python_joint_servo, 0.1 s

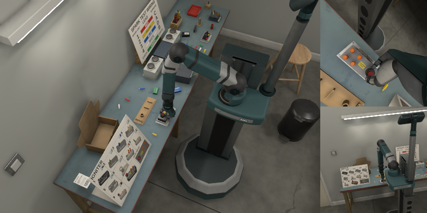R joints 76 54 125 1 -168, 130 -366 75, 2 -60 -80, -3 80 -60, 14, tips 16 27 124, 16 69 125, 6 44 73. Torso joints 791. Base. Camera 1058 29 1614, -52 -24 -82, -41 91 0
arm.servo_j([1.324, 0.943, 2.176, 0.024, -2.929])
arm.gripper.move(0.014)
arm.move_thumb(0.016, 0.027, 0.124)
arm.move_index(0.016, 0.069, 0.125)
arm.move_middle(0.006, 0.044, 0.073)
torso.move(0.791)
base.move(0.000, 0.000, 0.000)

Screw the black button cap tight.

arm.servo_j([1.322, 0.943, 2.174, 0.024, -2.923])
arm.gripper.move(0.000)
arm.move_thumb(0.016, 0.036, 0.122)
arm.move_index(0.016, 0.062, 0.123)
arm.move_middle(0.006, 0.044, 0.070)
